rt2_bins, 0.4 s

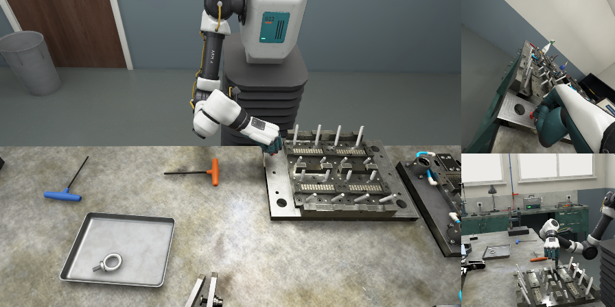R 446 -29 44, 8 30 -95, 24 92 31, 0, tips 21 44 81, 17 50 125, 6 44 75, -10 40 66, -22 39 60. Camera 1022 -208 686, -66 6 -75, 5 100 5

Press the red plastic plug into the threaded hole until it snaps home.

0 128 127 127 128 128 128 255 128 128 128 128 128 128 128 128 128 128 128 128 128 128 128
